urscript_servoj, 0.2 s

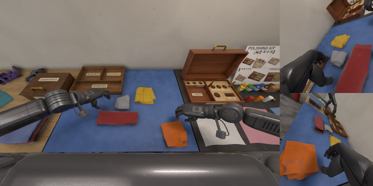R joints 62 91 -98 132 92 -25 -37, 260 -249 91, 4 10 -99, 45 89 11, 34, tips 15 22 124, 21 71 125, 4 71 125, -12 72 121, -27 73 110. L joints 21 77 -41 138 47 -45 30, 337 213 143, 11 -8 -99, -81 57 -14, 58, tips 15 -10 124, 21 -83 125, 4 -84 125, -13 -84 122, -28 -86 109. Torso joints 362. Base. Head 0 54. Camera 64 0 624, 58 0 -82, 0 -100 0
servoj([1.0837, 1.5865, -1.7023, 2.3051, 1.6112, -0.4300, -0.6512]) # right
rq_move(166) # right
set_thumb([0.015, 0.022, 0.124]) # right
set_index([0.021, 0.071, 0.125]) # right
set_middle([0.004, 0.071, 0.125]) # right
set_ring([-0.012, 0.072, 0.121]) # right
set_little([-0.027, 0.073, 0.110]) # right
servoj([0.3697, 1.3490, -0.7190, 2.4141, 0.8206, -0.7853, 0.5194]) # left
rq_move(101) # left
set_thumb([0.015, -0.010, 0.124]) # left
set_index([0.021, -0.083, 0.125]) # left
set_middle([0.004, -0.084, 0.125]) # left
set_ring([-0.013, -0.084, 0.122]) # left
set_little([-0.028, -0.086, 0.109]) # left
set_torso([0.362])
set_base([0.000, 0.000, 0.0000])
set_head([0.0001, 0.9506])

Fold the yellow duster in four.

servoj([1.0680, 1.6033, -1.7090, 2.2829, 1.8534, -0.4908, -1.0190]) # right
rq_move(164) # right
set_little([-0.027, 0.074, 0.110]) # right
